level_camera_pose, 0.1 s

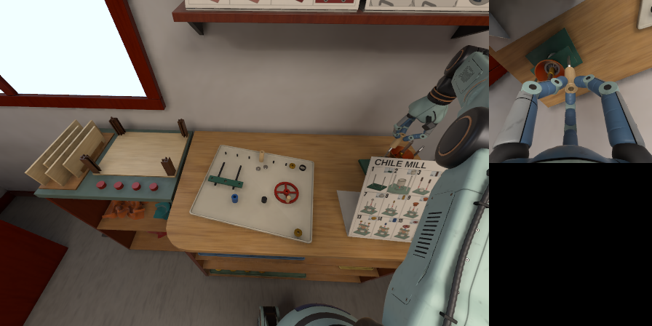R 565 469 512, -2 100 6, -51 -6 86, 15, tips 0 -14 146, 13 8 146, -15 9 146. Base. Camera 701, 0 77 63, 100 0 0
R641617378498600506449494586015t500500500i500500500m500500500 B500500500

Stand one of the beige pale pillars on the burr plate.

R641619378498600506449494586000t499512494i485494493m517489490
